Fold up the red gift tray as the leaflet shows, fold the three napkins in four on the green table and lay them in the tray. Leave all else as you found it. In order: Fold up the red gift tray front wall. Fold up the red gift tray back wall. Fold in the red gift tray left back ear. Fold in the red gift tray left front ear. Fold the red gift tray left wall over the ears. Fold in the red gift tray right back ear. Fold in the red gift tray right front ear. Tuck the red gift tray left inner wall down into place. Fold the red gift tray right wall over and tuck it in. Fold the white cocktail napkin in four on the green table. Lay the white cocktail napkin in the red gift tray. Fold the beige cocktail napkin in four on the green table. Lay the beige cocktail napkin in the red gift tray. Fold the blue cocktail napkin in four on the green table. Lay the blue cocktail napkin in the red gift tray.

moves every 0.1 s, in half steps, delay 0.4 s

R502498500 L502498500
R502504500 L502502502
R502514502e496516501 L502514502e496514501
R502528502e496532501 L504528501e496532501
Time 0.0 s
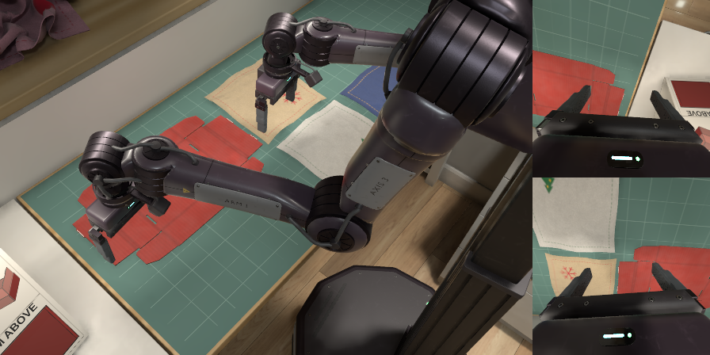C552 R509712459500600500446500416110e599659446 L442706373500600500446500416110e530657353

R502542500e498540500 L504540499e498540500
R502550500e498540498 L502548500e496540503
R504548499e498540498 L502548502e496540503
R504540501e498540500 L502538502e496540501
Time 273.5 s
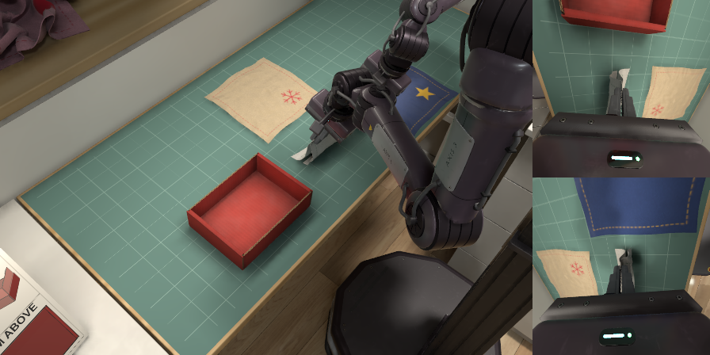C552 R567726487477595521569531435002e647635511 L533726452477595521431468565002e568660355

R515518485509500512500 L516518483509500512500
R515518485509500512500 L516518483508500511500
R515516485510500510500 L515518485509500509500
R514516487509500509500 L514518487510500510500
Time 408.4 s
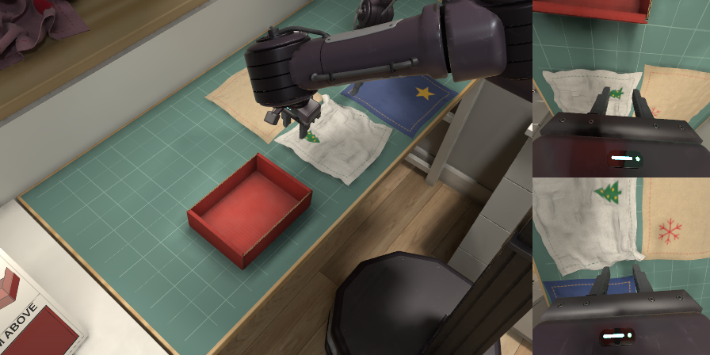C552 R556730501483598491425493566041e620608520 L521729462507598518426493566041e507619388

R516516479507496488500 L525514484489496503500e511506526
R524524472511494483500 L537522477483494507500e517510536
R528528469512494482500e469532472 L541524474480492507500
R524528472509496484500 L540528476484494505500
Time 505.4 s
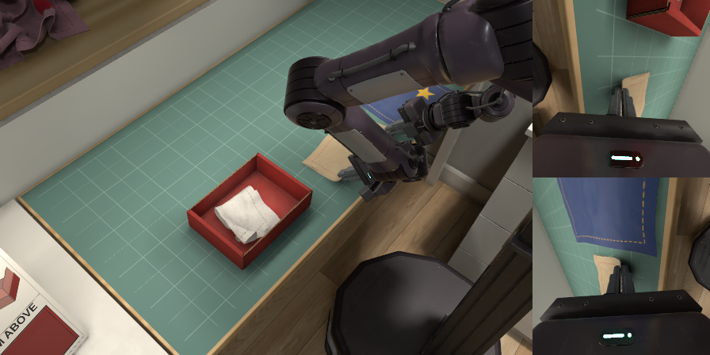C552 R583743477452576543556565449002e662648494 L549743439451576543443435550003e521635394

R502496496500500500518 L504496497500500500518
R503494495 L505494496
hold
hold
R501498498
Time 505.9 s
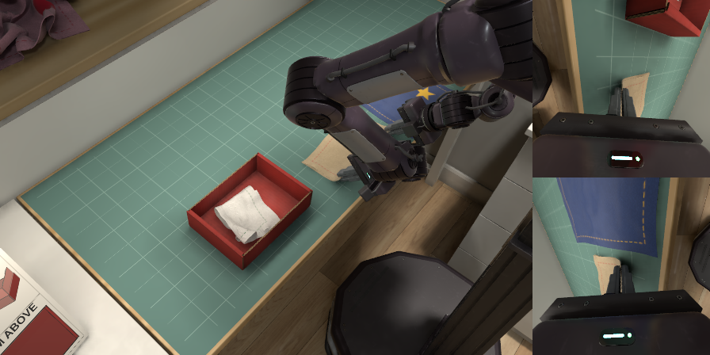C552 R583743477452576543556565449002e662648494 L549743439451576543443435550003e520635393

hold
hold
R508498493 L508498493
R518496487 L517496486
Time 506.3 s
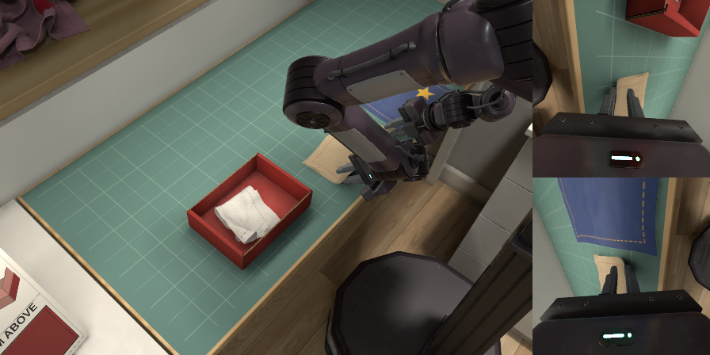C552 R583742477452576543556565449020e662648494 L549743439451576543443435550021e520635394

R527492478 L522494480
R528488477 L526490477501500498500e504510488
R521486482499498497500 L521486477499500497500e499510477
R510484485498498495500 L511482479496502498500e491500479
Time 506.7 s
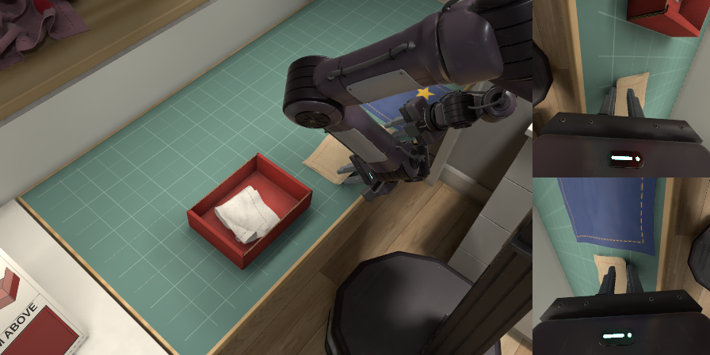C552 R585742476452576543556565449020e663648494 L551742437451576543443435551021e521635394

R501478489498492490500 L505476482490510497500
R497472489499486486503 L504470484485516494504
R497468489499480481500 L501462485483522493500
R496466486501474478504 L501460482482526495505
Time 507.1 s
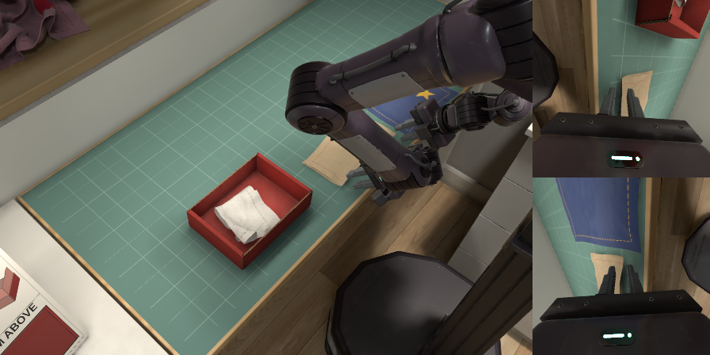C552 R590739472453578542558563449020e665648494 L555740433453577542443437552021e520636391

R495470484501472478500 L499466481481528497500
R495476484500472479506 L496472482485526499500
R494482486499472481500 L491474484488526501500
R491490486500474484500 L485476485487526502500
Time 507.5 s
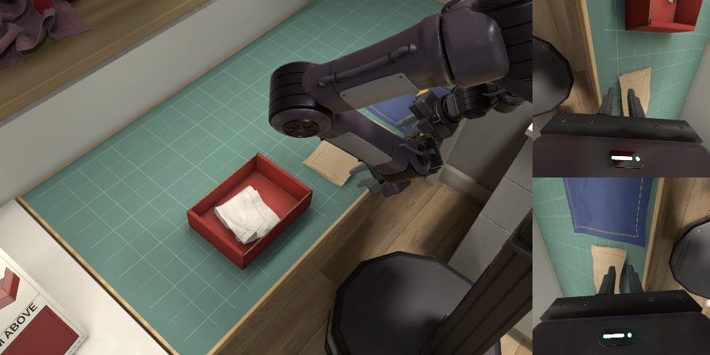C552 R589733469459584535574553458020e666643500 L556732429462584538450447568026e512629383

R491496486501476485500 L481478485487524502500
R489496487500476487500 L477478483487524502503e485472451
R486494488500474487500 L475480484487526502500e489474444
R484496487500474487504 L472480485489526503500e494476444
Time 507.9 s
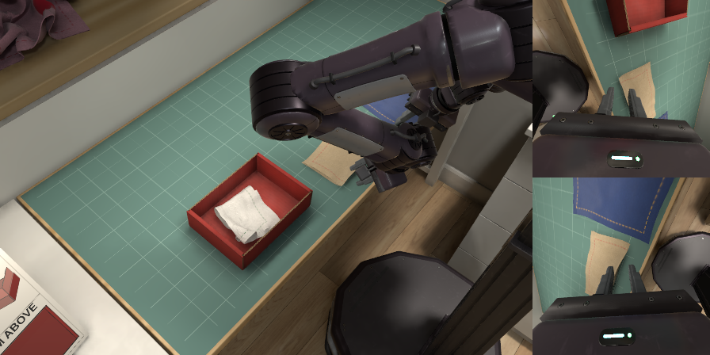C552 R587729467464589527586543473026e667640503 L554727426469588536463454581026e508623377

R483496486500474487500 L469482486489526503500e495476445
R482496488500474487505 L467484485489526503500e497476446
R481498490500474487500 L465484486489526503500e501478448
R480498491500472487500e485524474 L465486486489526503500e503478452
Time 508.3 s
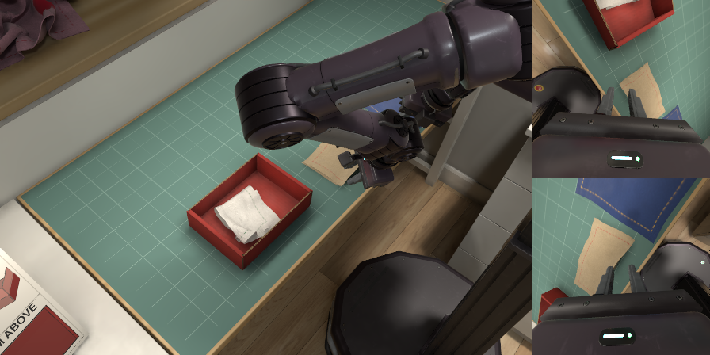C552 R584728464470593522594533492026e668641502 L548722423474591533481462591026e504617367

R477498488499472488500e478524473 L463490485491526504500e505480457
R475498487499474488503e478528465 L463492485491526504500e504480463
R475498487501474489500e473530461 L463494485491526504503e503480472
R474500486501472489500e468528462 L463496485492526502500
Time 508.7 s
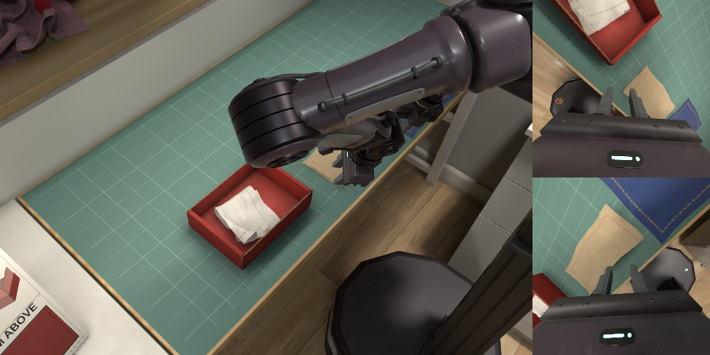C552 R579728462476596516597523511031e667645497 L540718420479593530501470595029e503611355

R474500486499472488500e462526461 L462500482492528502500
R472498485499474488500e457524461 L460500481491528504505
R469502481498474490500e454520464 L460502481491526504500e503486481
R466506479498474490503e447516467 L458504482492526502503e508492477
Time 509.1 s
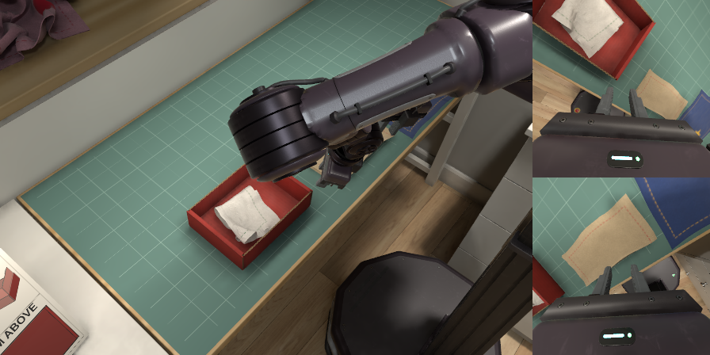C552 R573727459482598512593513534034e660652488 L531717416483595527524478594029e504605345

R461510475500472491500e437512469 L454504480492526502500
R457512470500472491500e431508472 L452506479492526502500
R455516469498472490500 L451508478494528503500
R455518469498474490500 L452510479494526503504
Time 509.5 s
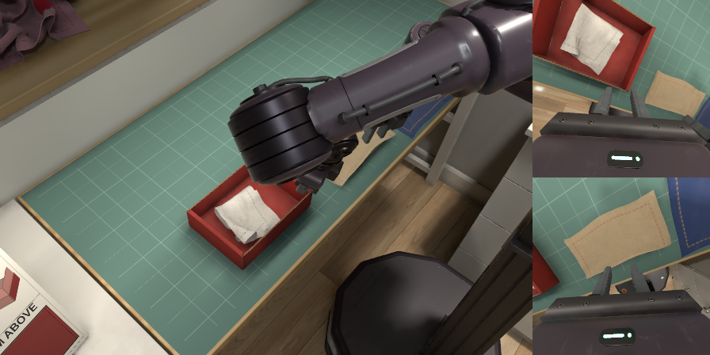C552 R565728455488599508585506552034e649657480 L521718412486596524544484588037e505602341

R464516474499480493500 L461508484495522502500
R474510481497484496500 L474506489496516500500
R489504492 L488502493
hold
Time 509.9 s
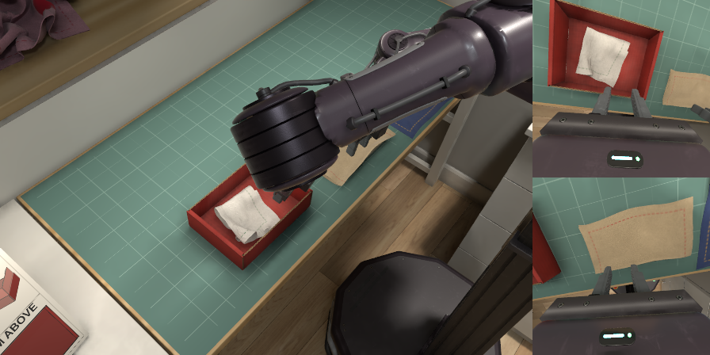C552 R555732448495600505572500569035e634658474 L509720407489597521562490578041e506600338

hold
R503498499
hold
hold
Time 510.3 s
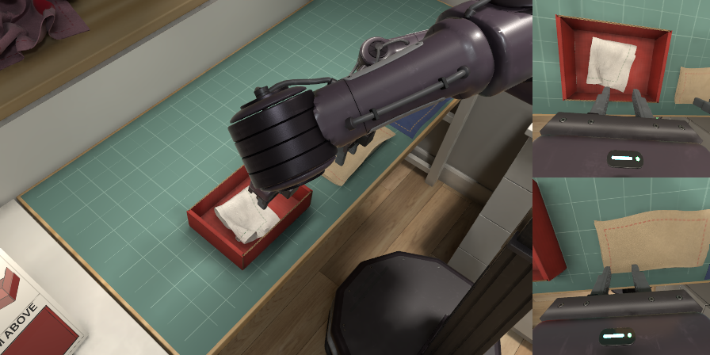C552 R551734446497600504567499575037e628657473 L505721406491598520567491574041e506599338

hold
hold
hold
hold
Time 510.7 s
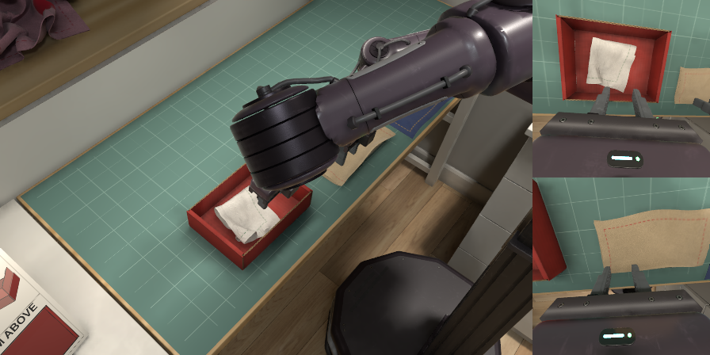C552 R551734446496600504567500574037e628657473 L505721406490597520567491574041e506599338

L504498502
R504500502 L505498503
hold
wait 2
R494500494501500498500
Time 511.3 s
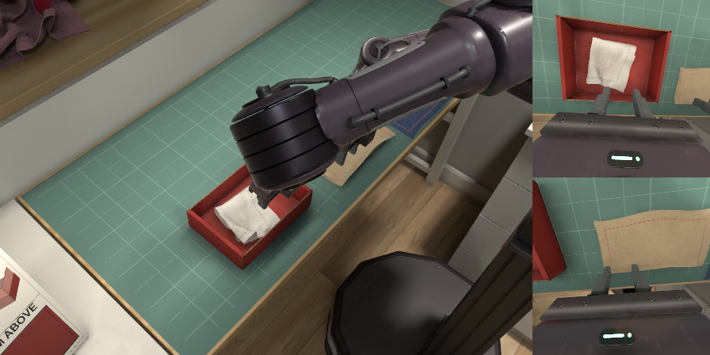C552 R551734446496600504567500574037e628657473 L506721406490597520567491574041e506599338

R486504488
R478510481502498496500
R474518481502498496500
R476520485501500498500
